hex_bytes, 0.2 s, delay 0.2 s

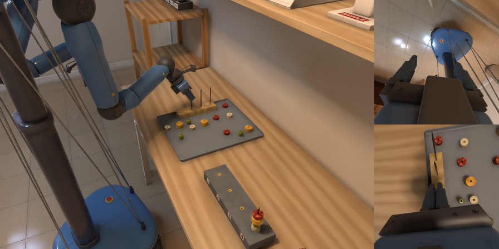R -10 713 1171, 45 86 23, 44 0 -90, 7. L -506 684 1246, 0 100 0, 60 0 -80, 94. Base. Camera 816, -2 60 80, 100 4 0

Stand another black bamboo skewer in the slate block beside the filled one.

8A883B6B7800800800FFF800800800800800800000800800800
